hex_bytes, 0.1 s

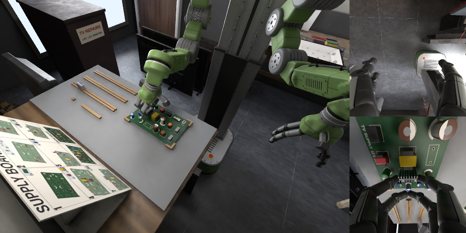R -99 519 489, -25 95 17, -57 0 -82, 34, tips 19 -24 147, 18 26 147, -18 6 141, -18 -7 142. L 438 462 273, 0 100 0, -82 0 57, 126, tips 18 74 147, 18 -74 147, -18 -74 147, -18 74 147. Base. Camera 579, 4 76 65, 100 -5 0

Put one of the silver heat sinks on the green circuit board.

7FB7FE806800800800D98800800800800800800800800800800800800800800800800800800000800800800800800800800800800800800800800800800
